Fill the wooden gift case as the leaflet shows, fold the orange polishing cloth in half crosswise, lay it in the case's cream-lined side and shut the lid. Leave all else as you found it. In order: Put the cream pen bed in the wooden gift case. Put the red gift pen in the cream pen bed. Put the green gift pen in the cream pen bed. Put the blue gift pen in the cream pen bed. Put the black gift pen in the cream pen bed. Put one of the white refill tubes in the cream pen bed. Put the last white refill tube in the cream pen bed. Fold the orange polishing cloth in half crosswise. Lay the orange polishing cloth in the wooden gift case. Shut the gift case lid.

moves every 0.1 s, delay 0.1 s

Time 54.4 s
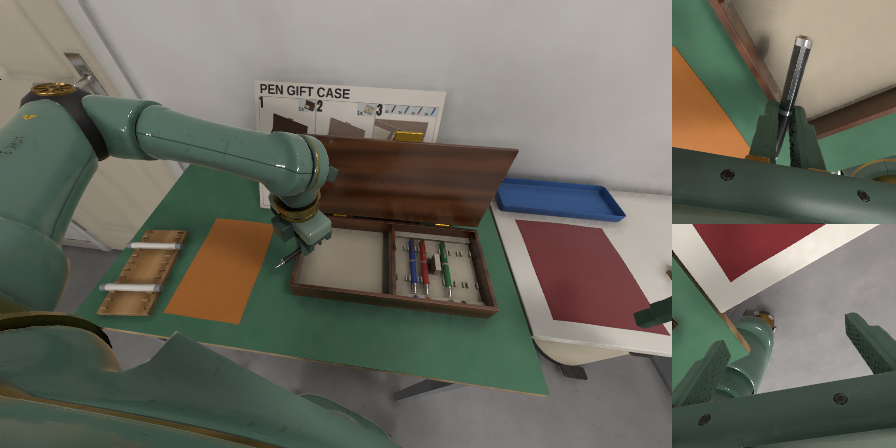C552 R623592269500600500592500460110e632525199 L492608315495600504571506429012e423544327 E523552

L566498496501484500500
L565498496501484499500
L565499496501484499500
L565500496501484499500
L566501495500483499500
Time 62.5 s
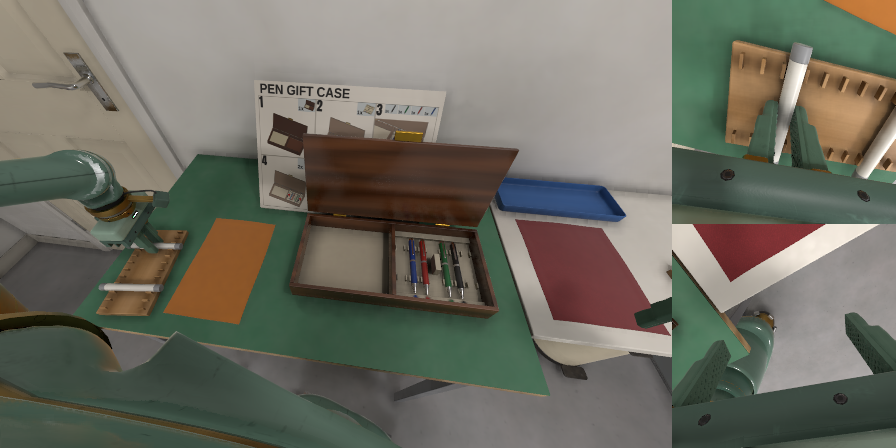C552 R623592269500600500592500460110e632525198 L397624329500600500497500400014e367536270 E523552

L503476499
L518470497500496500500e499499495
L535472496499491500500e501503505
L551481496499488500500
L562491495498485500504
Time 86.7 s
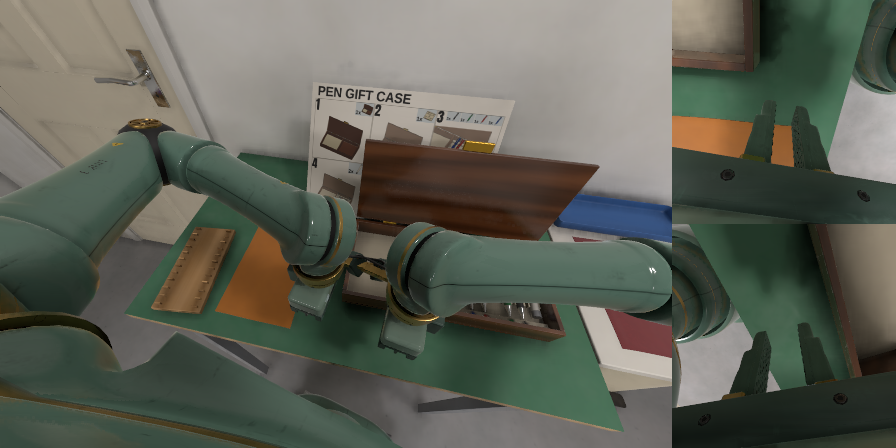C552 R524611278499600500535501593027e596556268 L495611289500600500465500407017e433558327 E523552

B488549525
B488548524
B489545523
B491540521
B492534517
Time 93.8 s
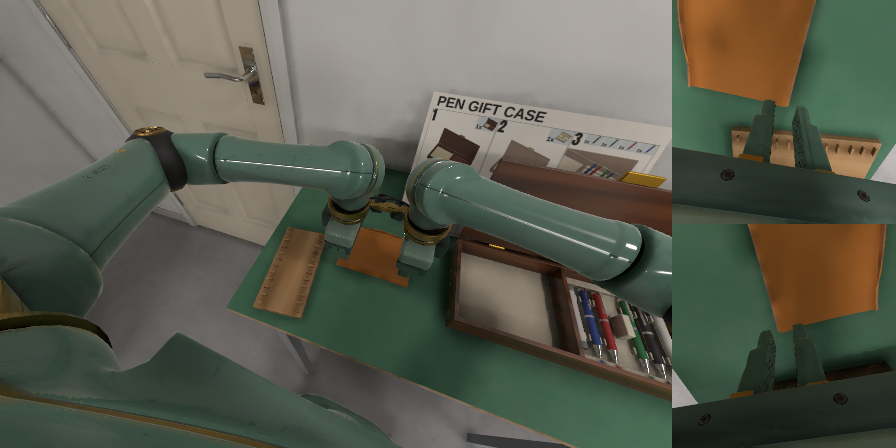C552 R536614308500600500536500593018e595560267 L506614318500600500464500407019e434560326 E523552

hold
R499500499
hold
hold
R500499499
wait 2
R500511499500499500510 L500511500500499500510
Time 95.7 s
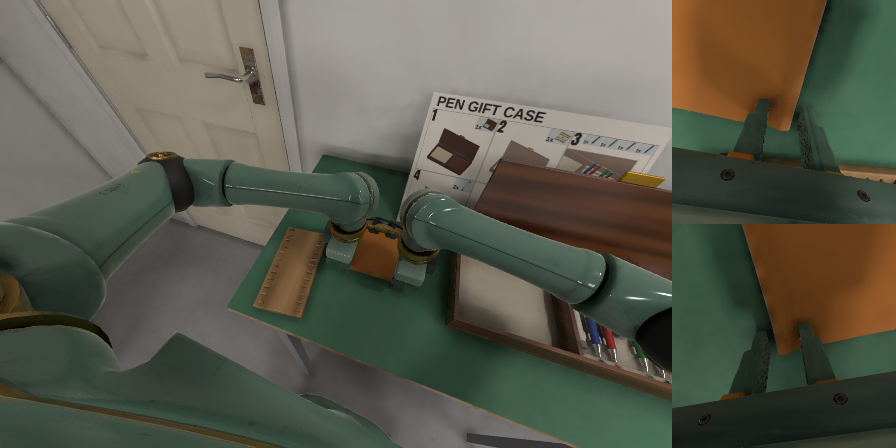C552 R536628308501600501535499594028e594569265 L507627318500600501465501406029e434569324 E523552

R499503499499500501493 L500503499499499500493
hold
R499503498499500500494 L499503498499500501494
hold
R500503499499500500497 L499503500499500500496
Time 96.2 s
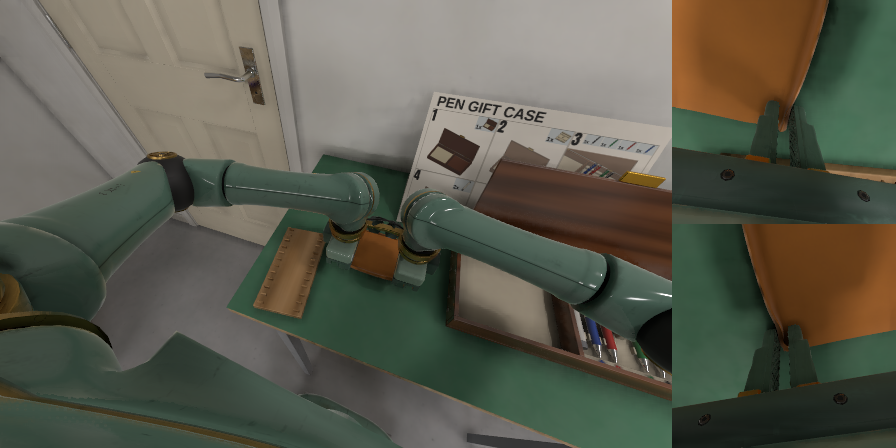C552 R536628308500600501535499594010e594569265 L507627318500600501465501406012e434569324 E523552

hold
R500503500500500501497 L499503501499500500497
hold
hold
hold
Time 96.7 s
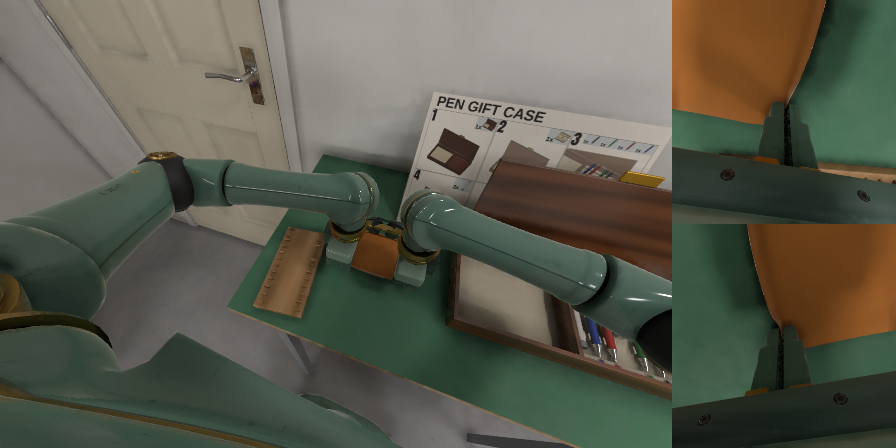C552 R536628308500600501535500594003e594569265 L507627318500600500465500406003e434569324 E523552

R501503501499500500497 L500503501500500500497
hold
hold
R501503500500500500504 L499503502500500500504
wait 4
R501492503 L501492504501500500500
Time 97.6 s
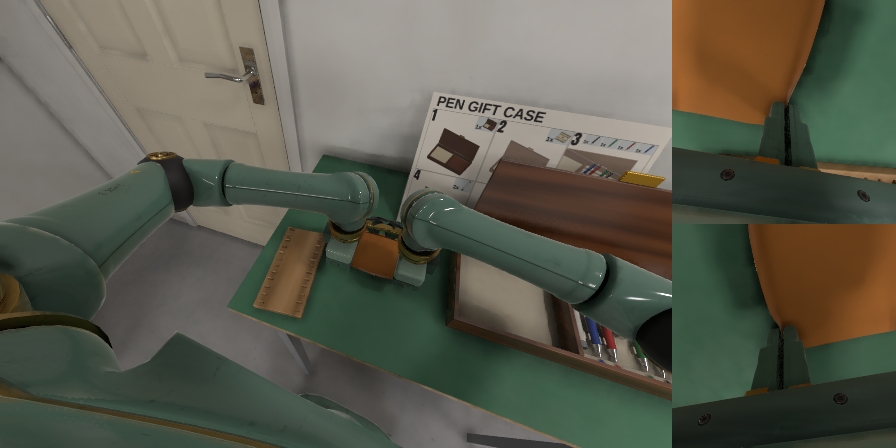C552 R536628308500600500535500594002e594569265 L507627318500600500465500406003e434569324 E523552

R501480505501500500500 L502479506502500499500
R502465508504500500500e506483504 L504465508503500497500
R504455509507500500500 L504456509505500496500
R505451511509499500500 L505452510506500495500
R506450512510499500500 L507450511507501493500
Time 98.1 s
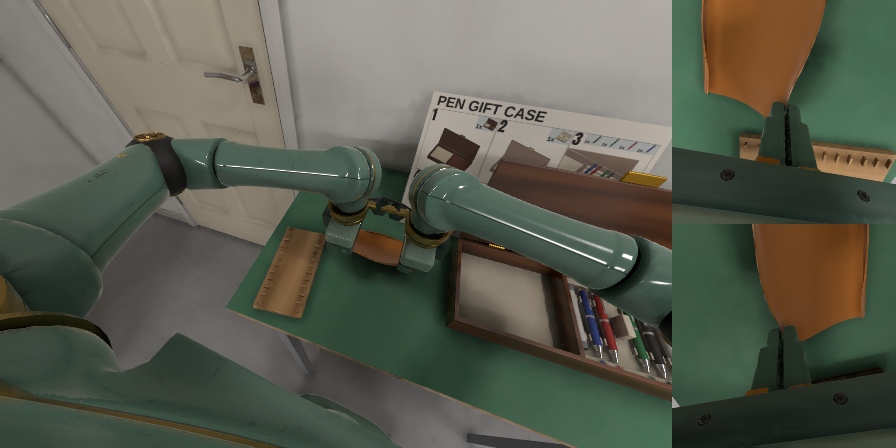C552 R538608312499600510534491594002e598558266 L508608322507600507465509407003e433557327 E523552

R510450511511499501500 L513452510507501493500e503478505
R518452508510499501500 L521455507507500493500
R531463502509500501500 L531464502507500494500
R541474497507500501500 L539474497506500495500
R548486492505499500500e533503466 L546484493504500496500
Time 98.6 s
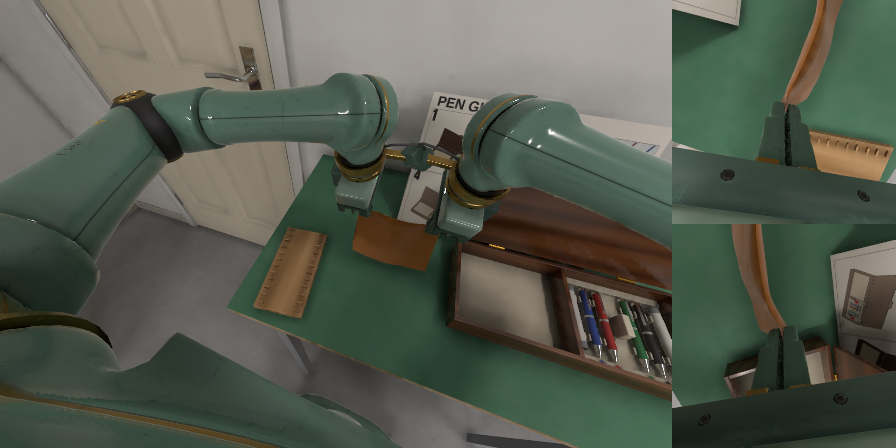C552 R548587315498596526534476591002e610547259 L520588325518597518466524409003e442547330 E523552

R550495489504499500500 L549492490503501496500
R551500488503499500500 L551497488502501496500
R550500487502499500500 L551499488502500497500e548504491
R550500487503500501500 L551500488502500497500
R551501488503500501500 L551501487502500497500
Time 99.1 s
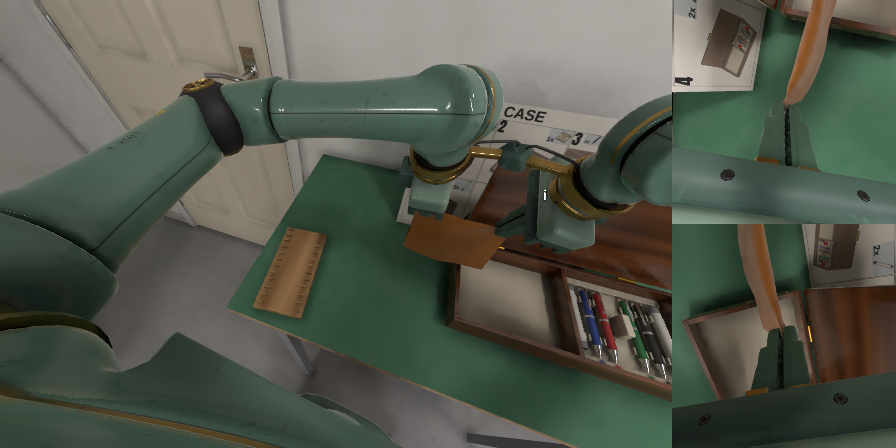C552 R576585309496594533532470590002e625551236 L546585319522595522467529410003e468546326 E523552

R551500488503499500500 L550500487503500497500
R549500487 L548500488503500497500
R543500489502500500500 L543500489502500497500
R533500492502500500500 L535501491501501497500
R519500495 L520501495
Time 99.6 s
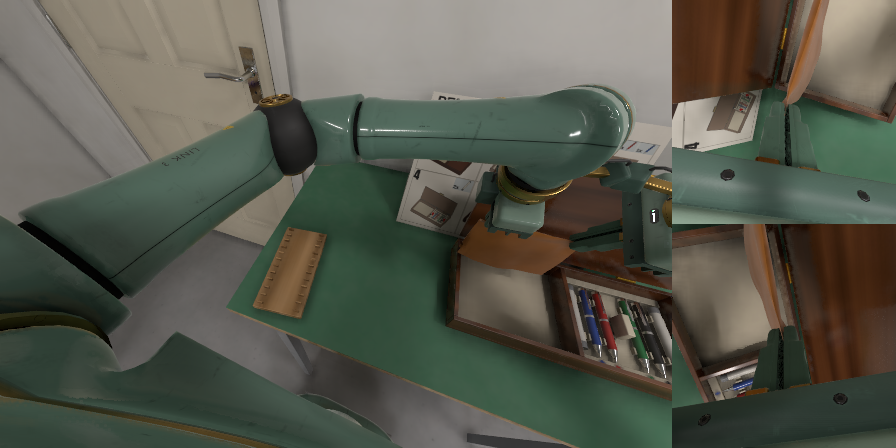C552 R601585302495593537531466589002e631551216 L572585313526593525468533411003e489546315 E523552

hold
hold
hold
hold
hold
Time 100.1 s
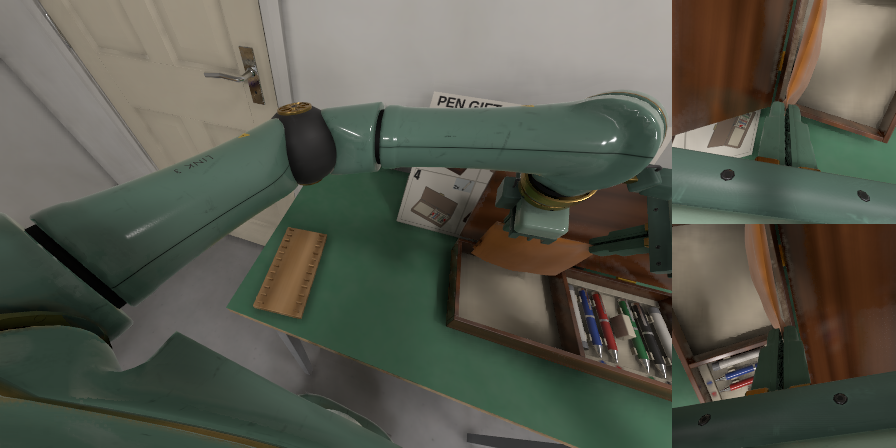C552 R604585301495593537531466589002e631551215 L575585312528593525468534411003e490546314 E523552

hold
hold
hold
hold
hold
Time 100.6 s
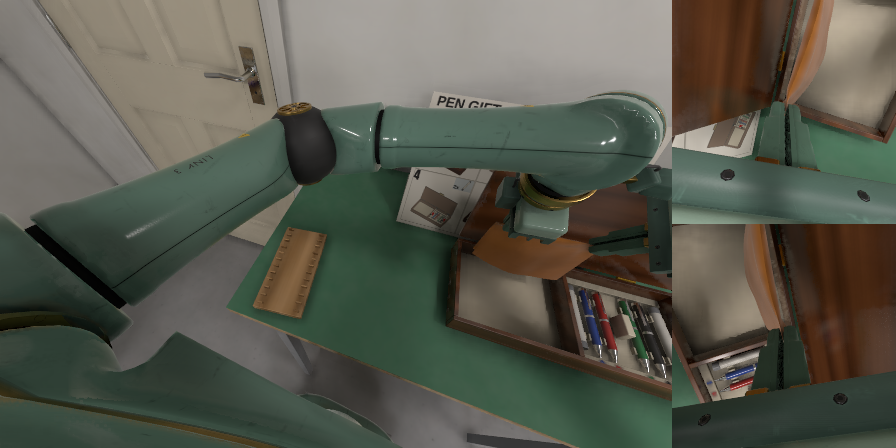C552 R604585301495593537531466589002e631551215 L575585312528593525468534411003e490546314 E523552

hold
hold
hold
hold
hold
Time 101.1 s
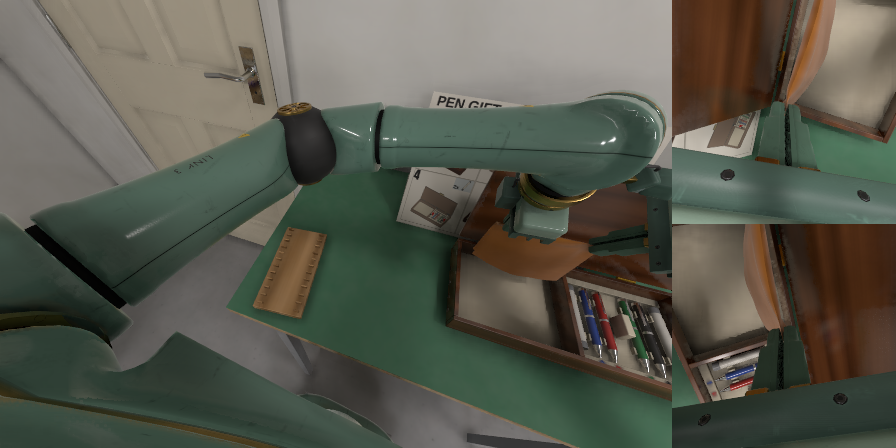C552 R604585301495593537531466589002e631551215 L575585312528593525468534411003e490546314 E523552

hold
hold
hold
hold
hold
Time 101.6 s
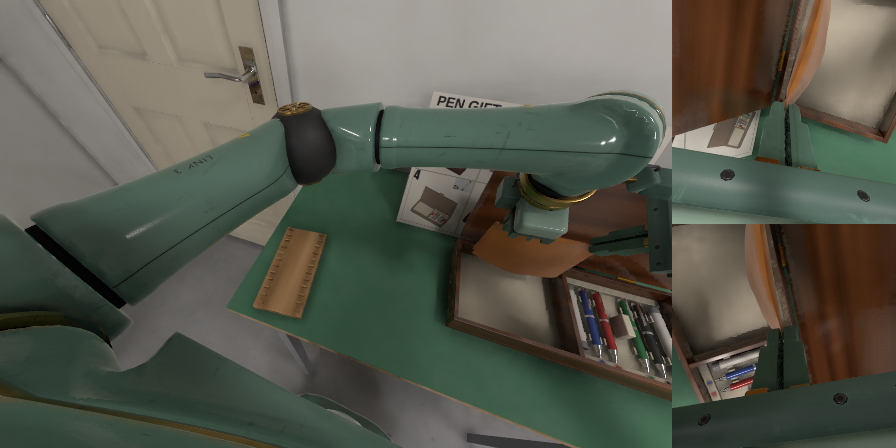C552 R604585301495593537531466589002e631551215 L575585312528593525468534411003e490546314 E523552

hold
hold
hold
hold
hold
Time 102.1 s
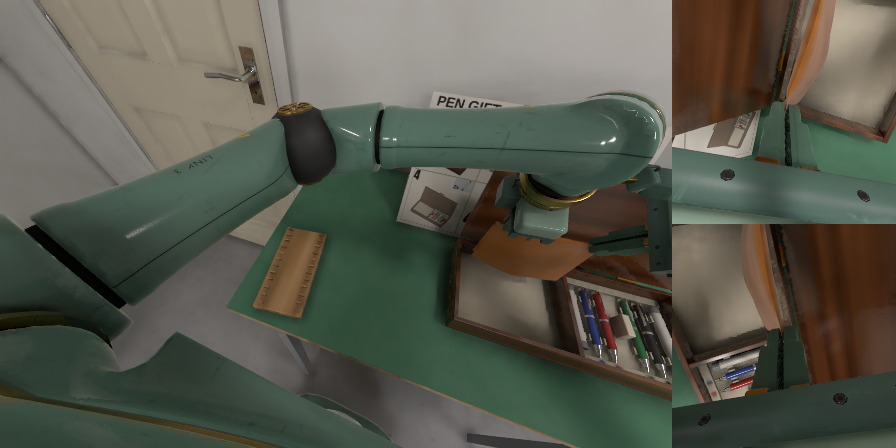C552 R604585301495593537531466589002e631551215 L575585312528593525468534411003e490546314 E523552

hold
hold
hold
R503508505 L504508505501500500500
R507517511 L507517511
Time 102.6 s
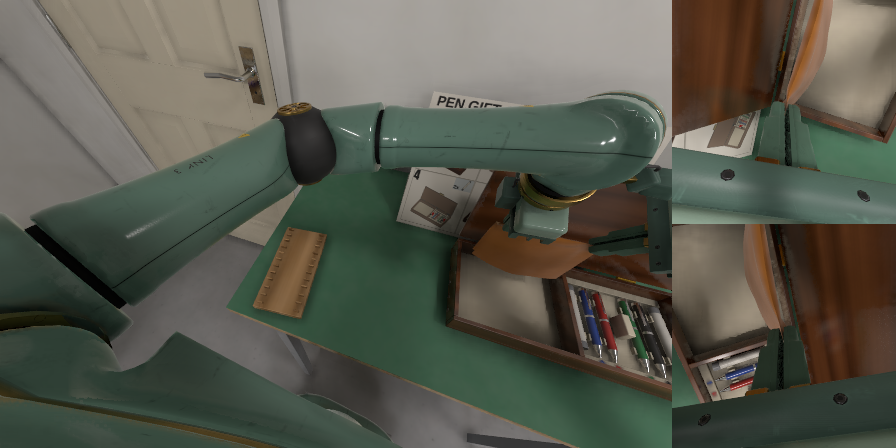C552 R605588303495593537531466589002e631552216 L576588314527593526468534412003e491547314 E523552

R508523512501501501500 L508523512500501500500
R506525508 L507525509
R502525500 L502525500
R498525492 L498525492
R494524484 L494525485
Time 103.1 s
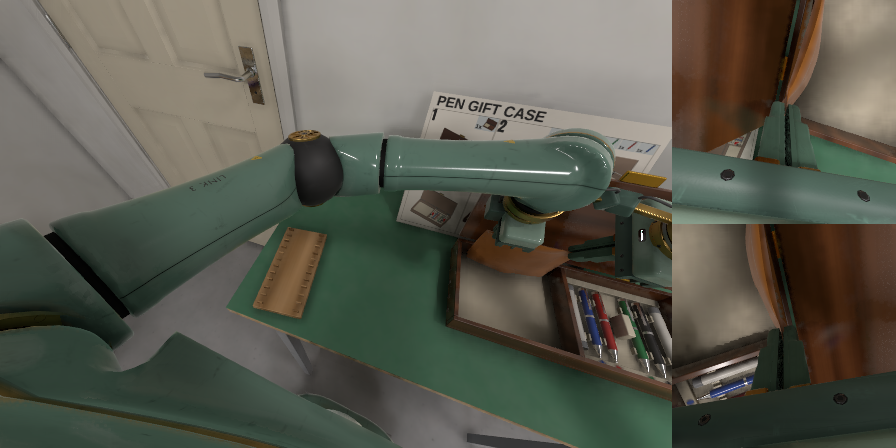C552 R607600304495592538532466588002e629558215 L578600315528593526468534412003e491555312 E523552

R492524479 L492525479
R490523476 L491523476
R490523475 L491523475
R491522474 L490523474
R491522474 L491522474
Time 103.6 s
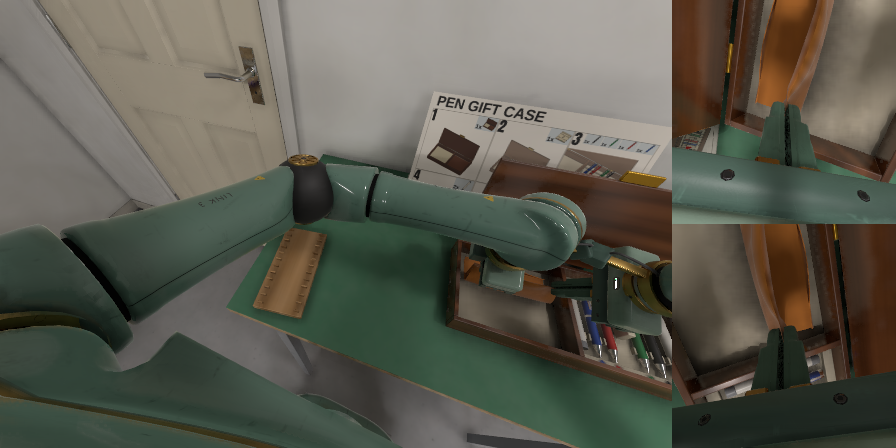C552 R602613292495592538532465588002e630559203 L573613303528592526468534412003e489563311 E523552

R491521476 L491521476
R492519478 L492519478
R493515482 L493515482
R494511486 L495512485
R496506491 L497507491
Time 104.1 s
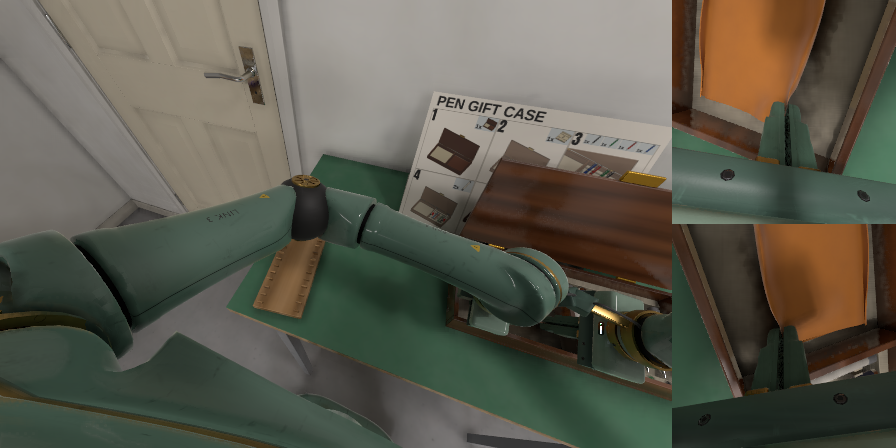C552 R598623281495592538532465588002e629559195 L570623292528593526468534412003e488569308 E523552

hold
hold
R500500500
R500499500500501500517 L500499500500500500517
R500497499 L499496499
R500492499499500500500 L499491499
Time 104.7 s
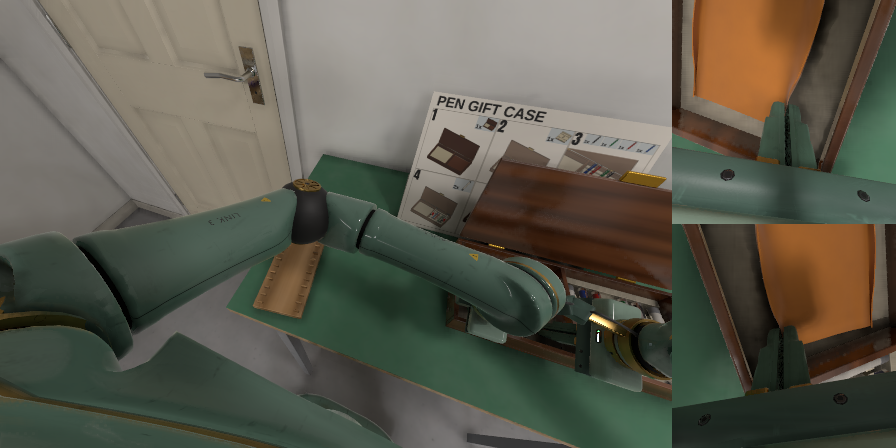C552 R598623280495592538533466588019e629559195 L569623291528593525468534412003e488569308 E523552

R500482499 L500479499499500500500
R500471500498500501500 L499466500497500501500
R502463503497500502500 L490459504496500502500
R504458508496500502500 L478460509496501503500
R508456515495500503500 L460471516496501505500e470483525
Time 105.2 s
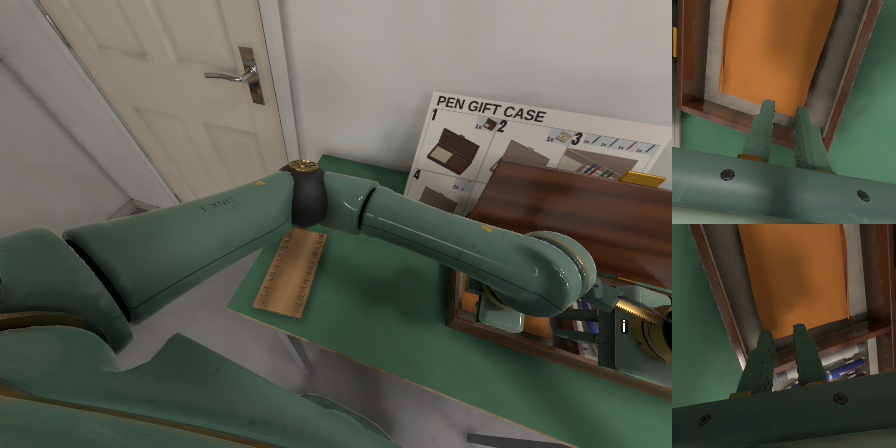C552 R599609281493594535534469589019e631554197 L566608292526594521467530410020e486560314 E523552

R511454521495499505500 L443484522495501506500
R515452526495499507500 L435490525495501507500
R517451529495499507500 L434491524495501507500
R519451530495499507500 L434491523494500507500e441490517
R519452530495500507500 L433492523494500508500e439491511
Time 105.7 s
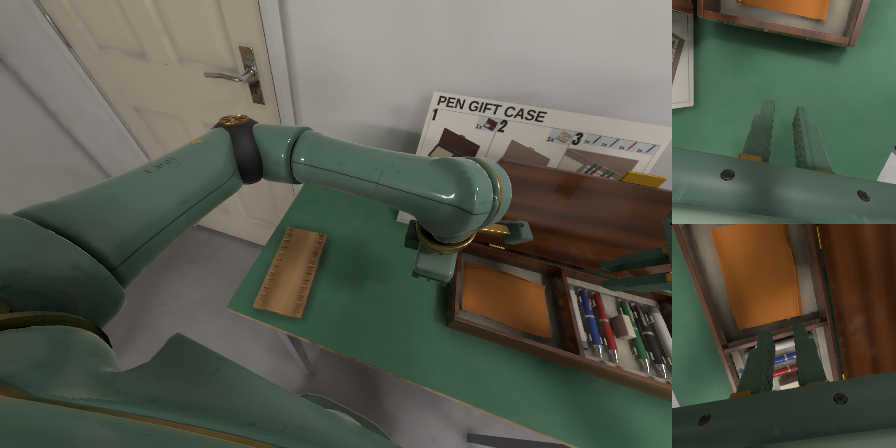C552 R607584294482595526535482592019e631549214 L535599304517598513462518409020e457554328 E523552

R519455532495500507500 L433492524495501508500e438489506
R519458535495499507500 L434491524495501507500e437487501
R520465538496499506500 L435491523495500507500e440488495
R519472539497499505500 L439491522495500507500e445489491
R515482533497500504500 L450493517496500506500e457491490
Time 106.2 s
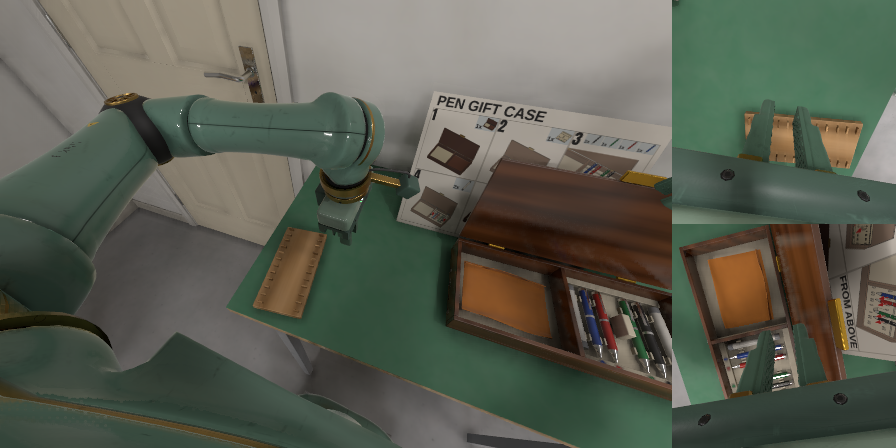C552 R618561313468593517535495594019e624536240 L500595317506600504460506408020e423548327 E523552

R512490525498500502500 L464496512497500505500
R507495514 L481497506
hold
hold
R501501499500501500500
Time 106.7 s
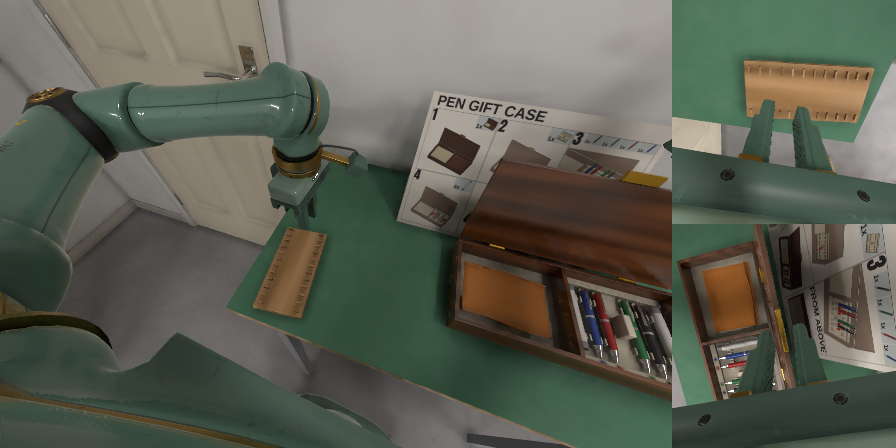C552 R622557322465593514534498594019e617531250 L488593322500600500460500408020e415546325 E523552

L499500500
hold
hold
hold
R499505500500500500521
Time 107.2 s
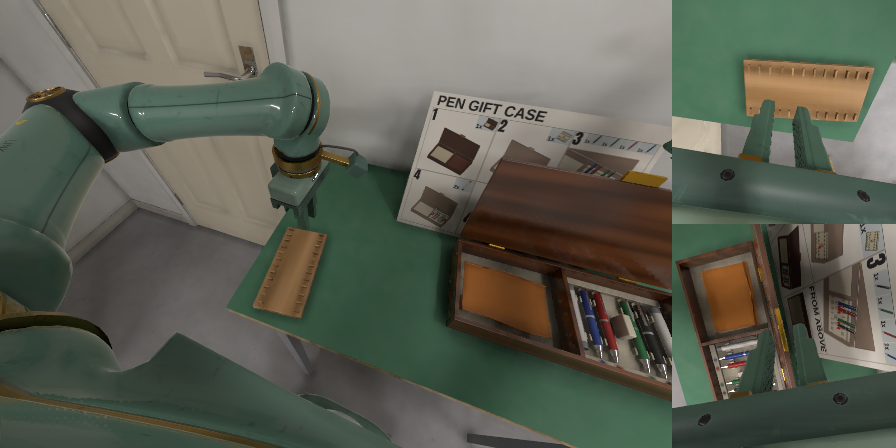C552 R622557322465593514535499594019e617531250 L488593322500600500460500408020e415546325 E523552

R499512501
R499520501
R499524499
R496522490502500499500
R492515479504500499500
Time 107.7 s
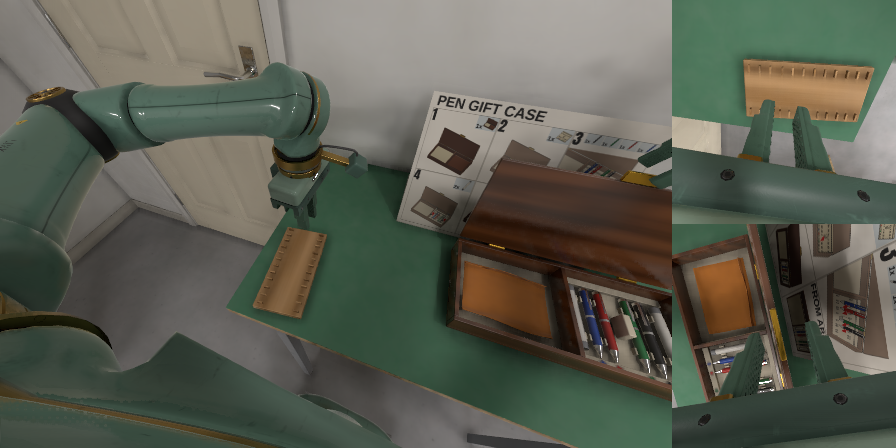C552 R621567320466593515535498594040e620539246 L488593322500600500460500408020e415546324 E523552

R489507467505500499500
R486504460506499498500
R485507457507499498500
R484510456507500499500
R484515457507500499500
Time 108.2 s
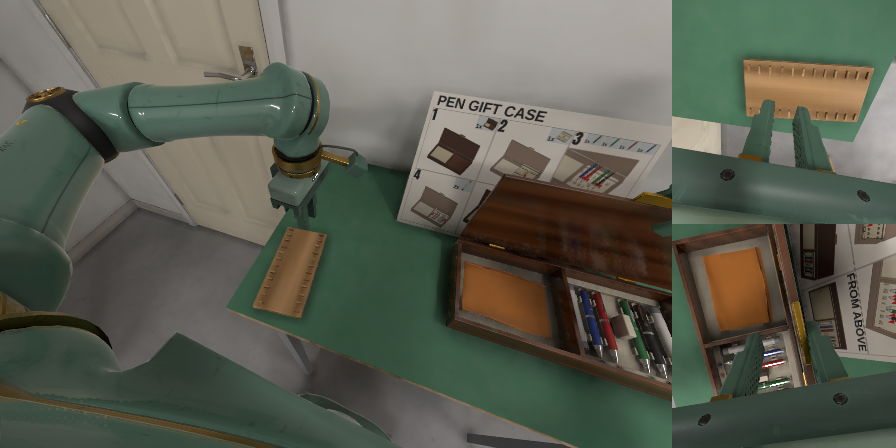C552 R614572301470592527535484593040e631547218 L488593322500600500460500408020e415546325 E523552

R485519459507499498500
R486523461508499497500
R487527463509500497500
R488530466511500497500
R489532470513500497500
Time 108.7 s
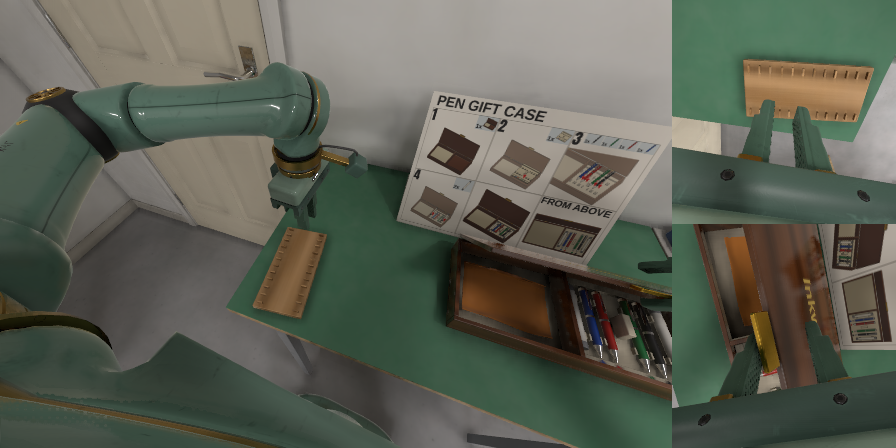C552 R606586280476588542533467588040e630543186 L488593322500600500460500408020e415546325 E523552

R490534474514500496500
R492535478514500495500
R494531483512499496500 L500500500
R495524488509499497500
R497513493505500499500
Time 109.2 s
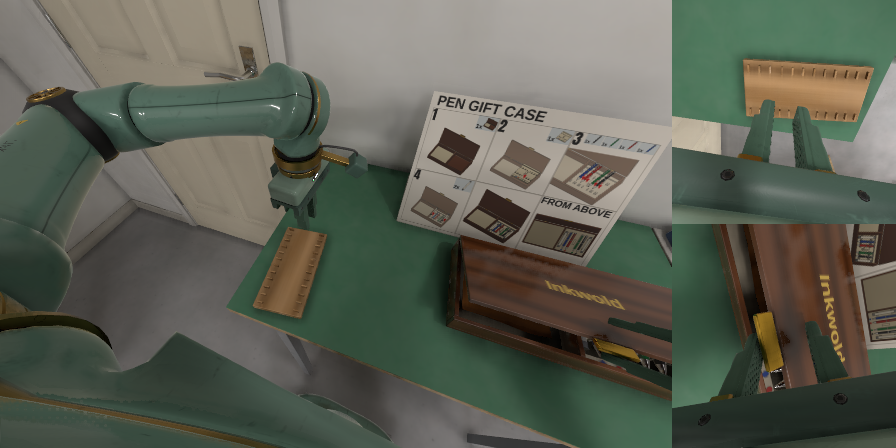C552 R602604270483577561528444578041e626530172 L488593322500600500460500408020e415546325 E523552

hold
hold
hold
hold
R500509499504500498500
R499519497507500497500
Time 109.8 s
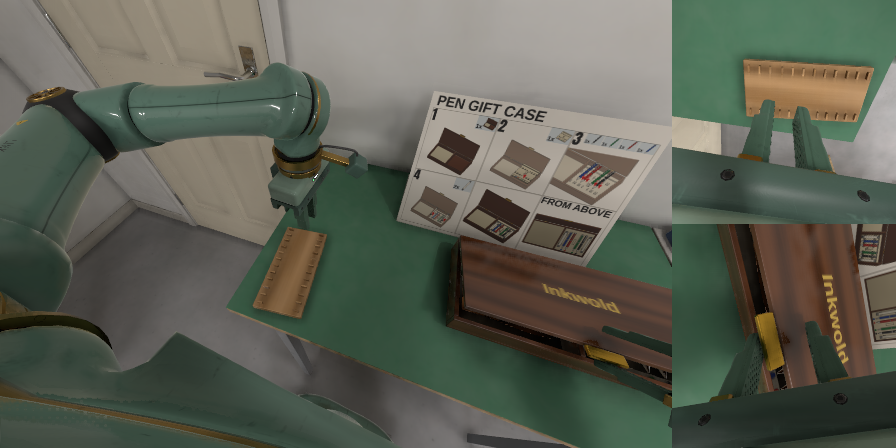C552 R602604269483576562528443577041e625530172 L488593322500600500460500408020e415546325 E523552

R498520496507500498500
R499515497506500499500
R499512498505500499500
R499510499503500498500
R499506499
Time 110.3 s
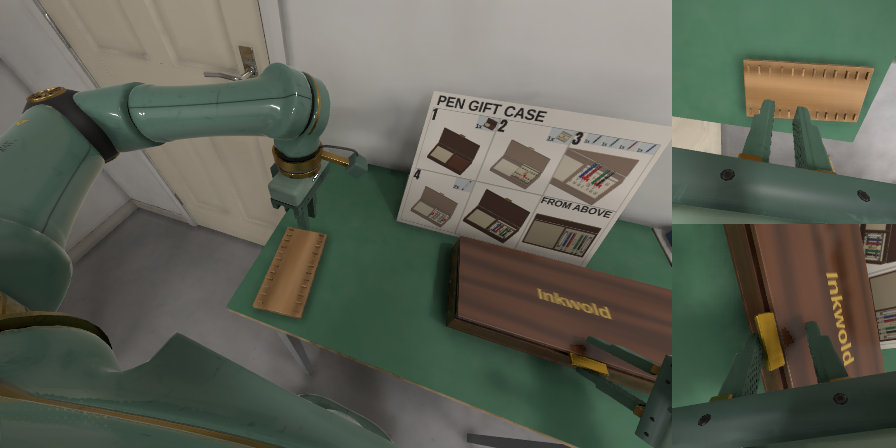C552 R602614268485569571526434570041e626535172 L488593322500600500460500408020e415546325 E523552

hold
hold
hold
R497497492
R495493484
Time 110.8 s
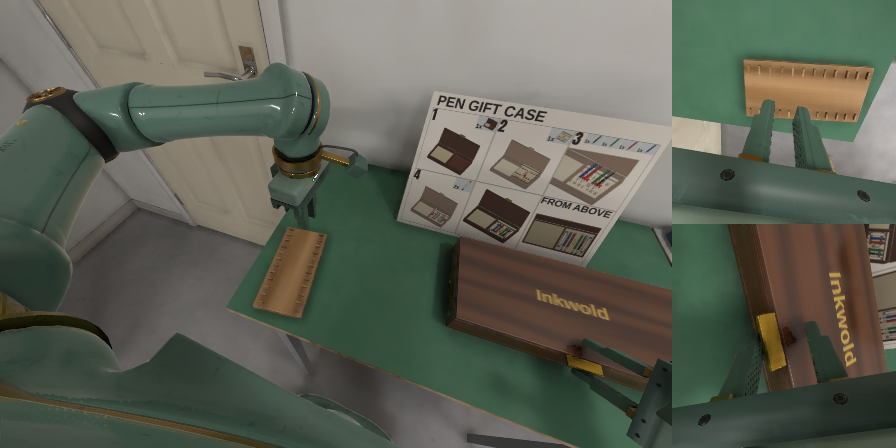C552 R601614265486569571525433570040e625534171 L488593322500600500460500408020e415546324 E523552

R498486481495501501500
R502480482488502502500e494464497
R504478485484501503500
R506477487482501503500e494448519
R506477490482501504500e492451522
